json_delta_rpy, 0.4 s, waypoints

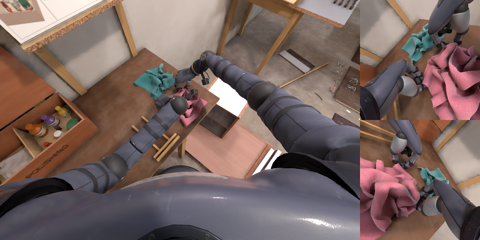R 595 -69 16, 0 3 -100, 5 100 3, 3, tips 15 38 124, 23 56 125, 6 56 125, -10 40 66, -21 39 59. L 483 19 16, 1 1 -100, -84 -54 -1, 4, tips 15 -37 124, 24 -56 125, 6 -56 125, -9 -40 66, -22 -39 60. Base. Head -6 66. Camera 110 -6 692, 41 -4 -91, -10 -100 0

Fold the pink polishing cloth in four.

{"right": {"position": {"x": -0.8, "y": 0.0, "z": -3.1}, "rotation": {"roll": -0.5, "pitch": 0.0, "yaw": 0.0}, "grip": 0.04, "thumb": {"thumb_x": 0.0, "thumb_y": -0.7, "thumb_z": 0.3}, "index": {"index_x": 0.0, "index_y": 0.6, "index_z": 0.2}, "middle": {"middle_x": 0.0, "middle_y": 0.4, "middle_z": 0.1}, "ring": {"ring_x": -0.2, "ring_y": 0.0, "ring_z": 0.2}, "little": {"little_x": 0.4, "little_y": -0.1, "little_z": 0.2}}, "left": {"position": {"x": 0.2, "y": -0.1, "z": -2.9}, "rotation": {"roll": -0.1, "pitch": 0.0, "yaw": 0.0}, "thumb": {"thumb_x": -0.1, "thumb_y": 0.3, "thumb_z": 0.1}, "index": {"index_x": 0.0, "index_y": 0.2, "index_z": 0.1}, "middle": {"middle_x": 0.0, "middle_y": 0.3, "middle_z": 0.1}, "ring": {"ring_x": 0.0, "ring_y": 0.0, "ring_z": 0.1}, "little": {"little_x": 0.2, "little_y": 0.0, "little_z": 0.2}}}
